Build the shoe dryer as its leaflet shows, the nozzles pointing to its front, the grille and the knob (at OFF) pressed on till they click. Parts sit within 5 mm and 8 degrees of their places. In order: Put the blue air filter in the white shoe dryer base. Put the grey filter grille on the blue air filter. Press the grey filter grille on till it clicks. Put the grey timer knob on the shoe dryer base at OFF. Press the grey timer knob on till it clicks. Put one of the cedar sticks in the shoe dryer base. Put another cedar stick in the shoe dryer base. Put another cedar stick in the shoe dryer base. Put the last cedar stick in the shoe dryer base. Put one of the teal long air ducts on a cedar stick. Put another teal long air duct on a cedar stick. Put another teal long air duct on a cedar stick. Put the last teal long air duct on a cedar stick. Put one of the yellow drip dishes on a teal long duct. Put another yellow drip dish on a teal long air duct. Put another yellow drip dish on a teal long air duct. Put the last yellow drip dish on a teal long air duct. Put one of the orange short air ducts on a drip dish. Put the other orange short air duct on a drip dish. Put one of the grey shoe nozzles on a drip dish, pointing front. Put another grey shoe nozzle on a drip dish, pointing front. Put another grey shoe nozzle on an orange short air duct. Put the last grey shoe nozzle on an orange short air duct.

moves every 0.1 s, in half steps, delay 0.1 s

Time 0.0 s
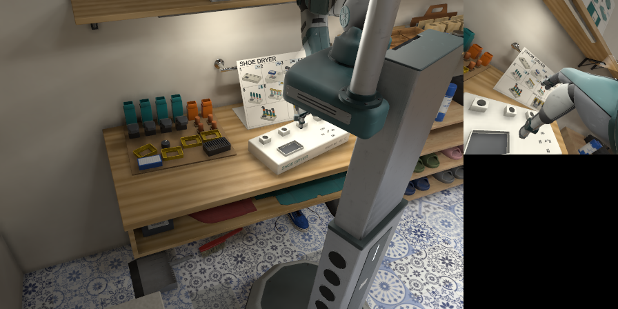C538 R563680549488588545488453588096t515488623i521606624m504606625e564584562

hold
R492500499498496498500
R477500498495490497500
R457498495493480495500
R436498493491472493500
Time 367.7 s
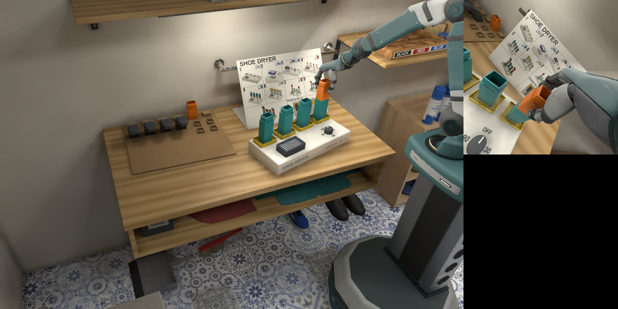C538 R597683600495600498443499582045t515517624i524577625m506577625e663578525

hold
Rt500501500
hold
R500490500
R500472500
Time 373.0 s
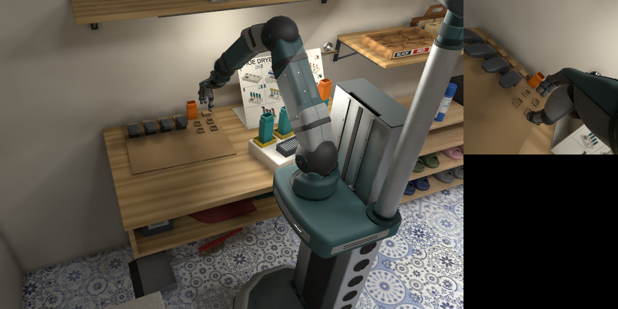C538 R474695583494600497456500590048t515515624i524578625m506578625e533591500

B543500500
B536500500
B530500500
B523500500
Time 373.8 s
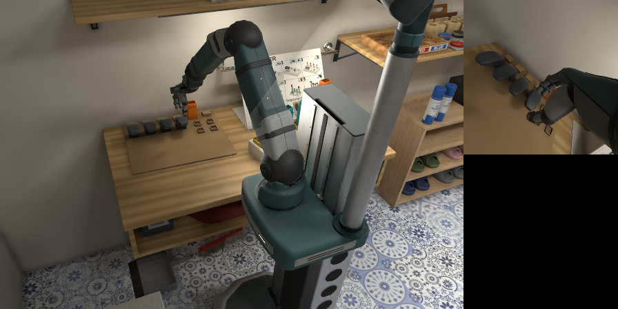C538 R452695574494600497456500590048t515515624i524578625m506578625e508591490

hold
hold
hold
R501504516500502500500
R504510536
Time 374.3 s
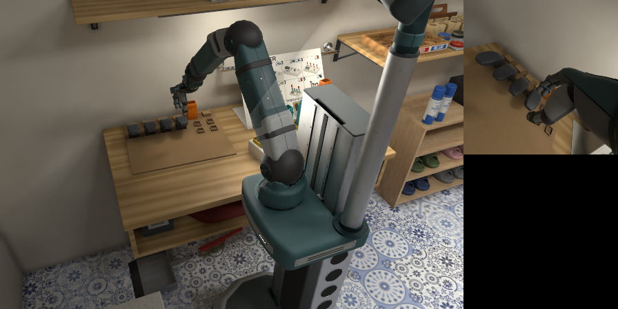C538 R452695574494600497456500590048t515515624i524578625m506578625e508591491

R506516560500504498500
R507518578502506500500
R507522588502506500500
R510524594502508500500
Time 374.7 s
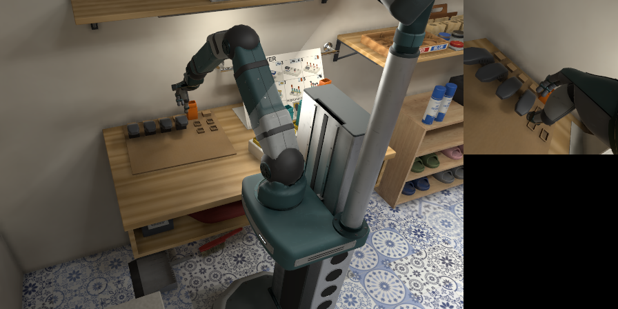C538 R453698588495600497459500591048t515515624i524578625m506578625e506600501

R511524596502508500500
R511524596502506500500
R510524590502506500500
R510522581502506500500
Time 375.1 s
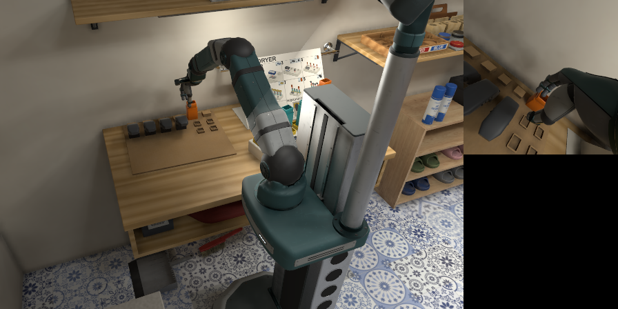C538 R455703608496600498464501593048t515515624i524578625m506578625e505615513

R507514562
R505508542502502500500
R504504522
hold
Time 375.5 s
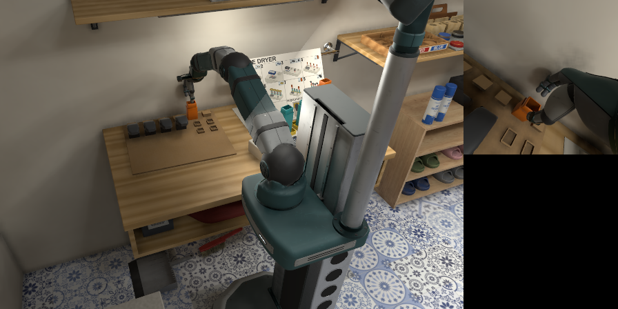C538 R456706620496600498466501594048t515515624i524578625m506578625e504625518

hold
Rm500503500
R500502502498502500500m500504500
R500516500
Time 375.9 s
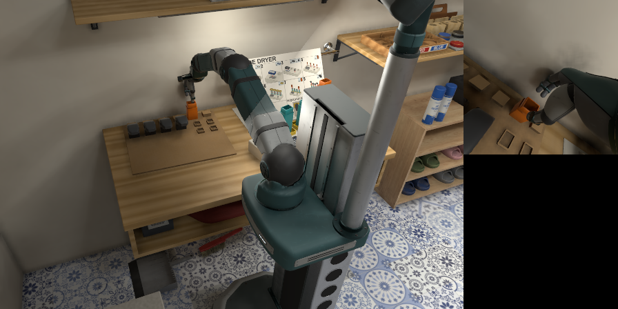C538 R456707620496600499466500594047t515515624i524578625m507576625e504625518

R502534500498502500500m499505500
R500554500498502500500
R498562500m499504500
R498554500
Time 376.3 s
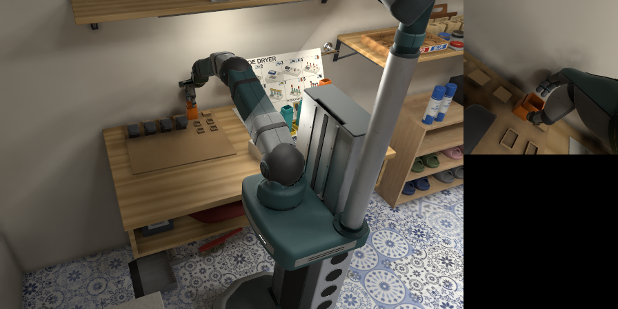C538 R457716620495600498467500595048t515515624i524578625m506578625e504630520

R496540501
R496522499
hold
hold
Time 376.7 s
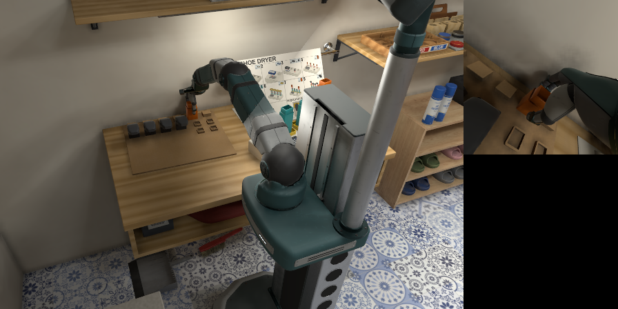C538 R457721620495600499468500595048t515515624i524578625m506579625e504632521

Rt500506500i500494500m501496500
Rt500512500i500488500m501488500
Rt500512500i500488500m501488500
R498500498t501503499i499499499m500499499
Rt502513497i499495498m500497498
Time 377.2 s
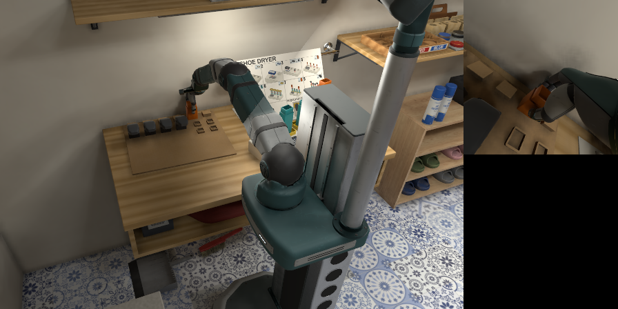C538 R456722620495600498468500595033t514522625i524570626m507570626e503633521

Rt503525493i498490497m499491496
Rt503529490i498485496m499487495
hold
Rt503529490i498483496m499486495
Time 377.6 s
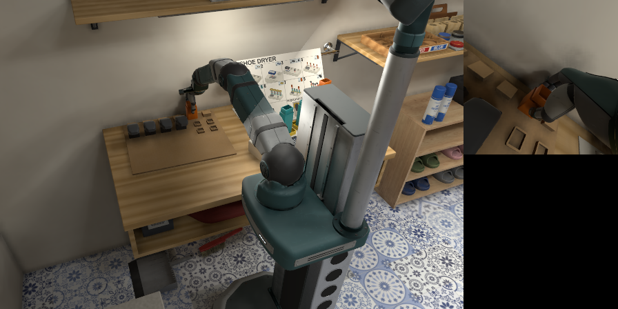C538 R456722620495600498467501595030t515525624i523570625m506570624e503633521

hold
hold
R500482500
R502462500
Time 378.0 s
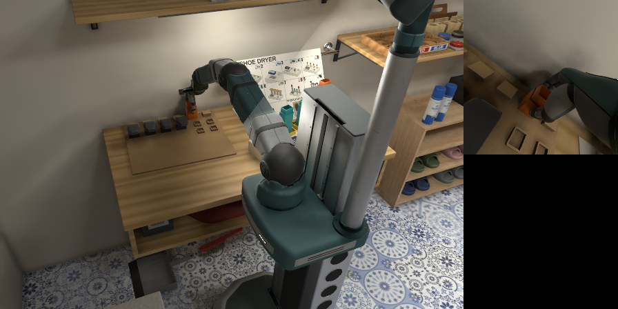C538 R456721620495600498467501595030t515525624i523570625m506570624e503632521

R502438498
R502424489
R503426459500498500500
R505438424500494498500
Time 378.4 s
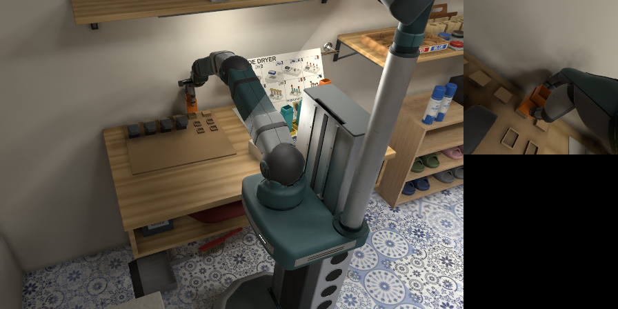C538 R457708618495600498467500594030t515525624i523570625m506570624e505620516

R508450405500494498500
R509458401500494498500
R509460399500492498500
R506460397500492498500
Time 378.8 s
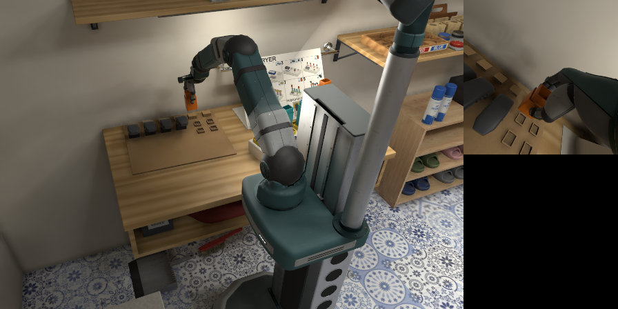C538 R458697599496600499463500593030t515525624i523570625m506570624e508600502

R506460397498492498500
R507462399498492498500
R507462399498492498500
R506460397498492500500t502529490i499484495m500487496
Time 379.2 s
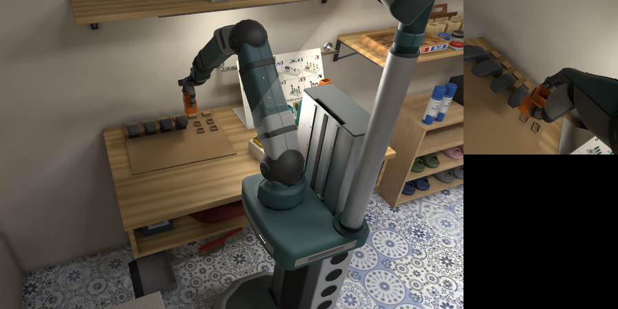C538 R460689577496600499457500590030t515525624i523570625m506570624e513586486

R506460397498492500500
R506460397498492500500
R505460398498492500500
R507460399498490500500
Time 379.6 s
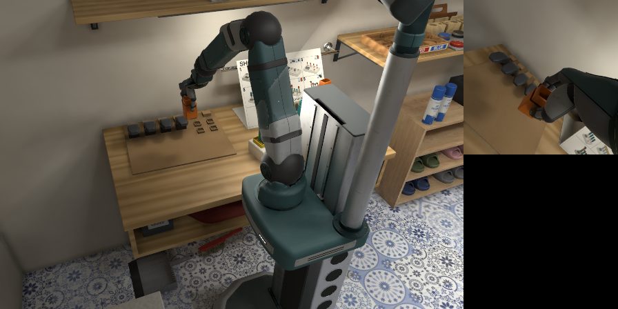C538 R462680555496600498452499588030t513525624i524569625m506570625e521577468

R505462402496490501500
R505466410496492501500
R502474431496494501500
R500482453498496500500
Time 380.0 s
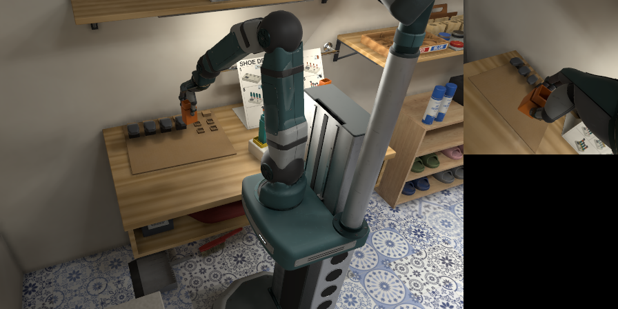C538 R464673536495600497447500585030t513525624i524569625m506570625e530574453

R498492476
hold
R498500498498500498500
hold
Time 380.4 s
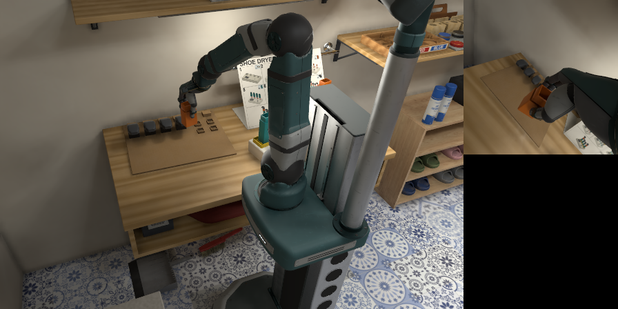C538 R464671531495600496446500584030t513525624i524569625m506570625e531573451

hold
hold
B494500500
B483500500
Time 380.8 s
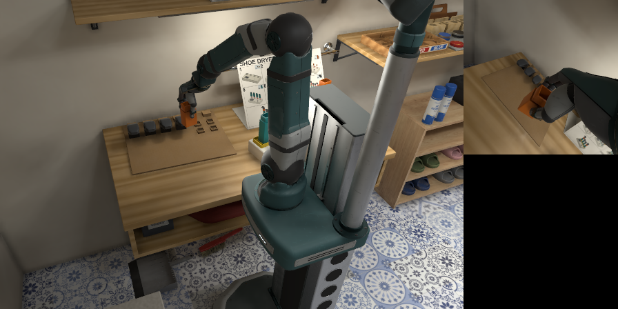C538 R464671531496600496446501584030t513525624i524569625m506570625e531573451

Rt505529490 B471500501
B461500501
B451500501
B444500501
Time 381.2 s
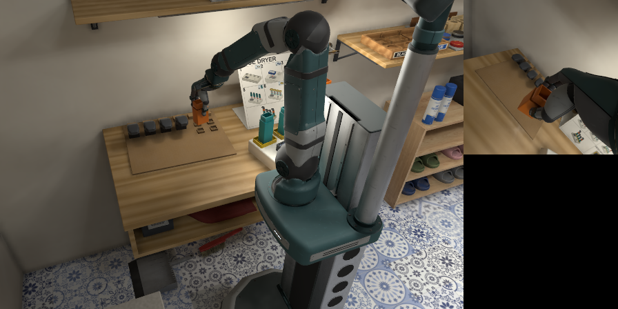C538 R476671536496600496446501584030t514525624i524569625m506570625e542573455

B438500502
B435500502
B434500502
B435500501
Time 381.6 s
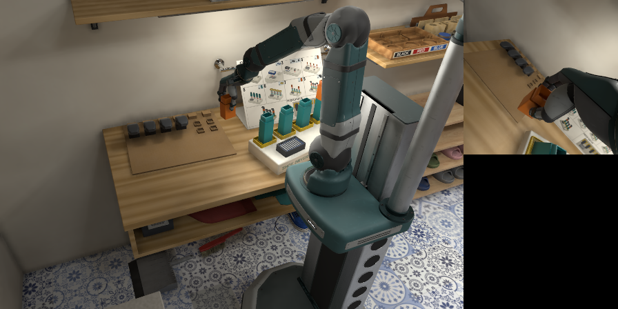C538 R501671546495600496445501584030t514525624i524569625m506570625e566573465

B438500501
B445500501
B452500501
B462500501
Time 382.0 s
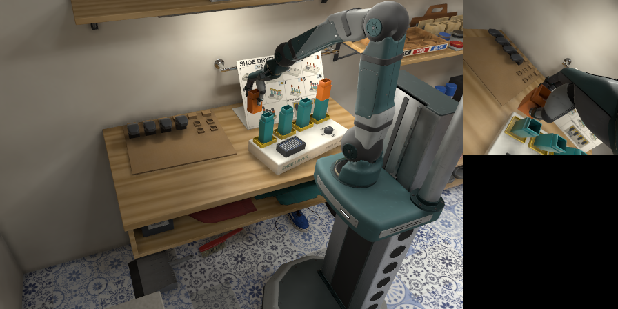C538 R525671555495600496445501584030t514525624i524569625m506570625e590573474

B472500501
B484500501
hold
hold
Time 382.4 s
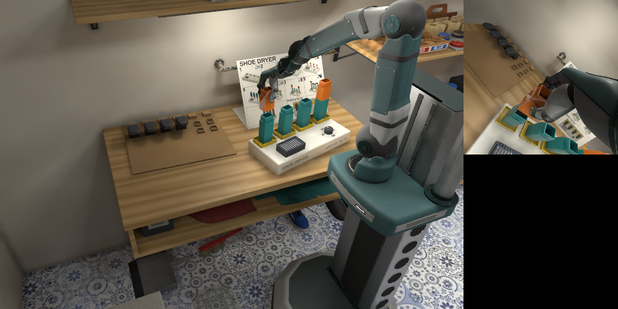C538 R534671558495600496445501583030t514525624i524569625m506570625e602573479

hold
hold
hold
hold
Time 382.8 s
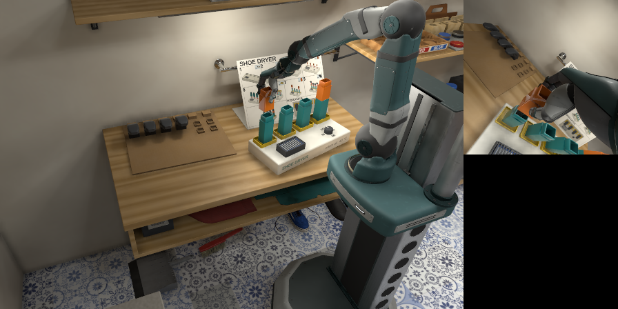C538 R534671558495600496445501583030t514525624i524569625m506570625e602573479

R503510495502500502500
R507520493
R507524493504498501500
R505522495504498501500
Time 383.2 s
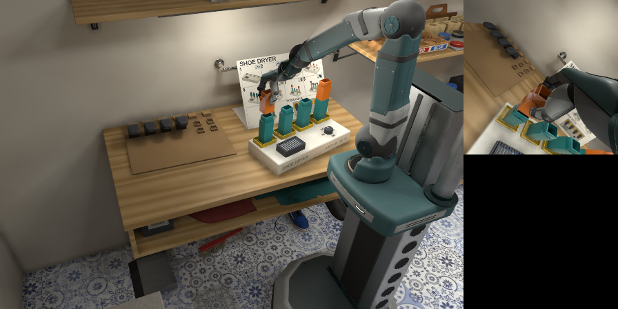C538 R535674557495600497445500583030t514525624i524569625m506570625e602573479

R506514497
hold
hold
hold
R498504498
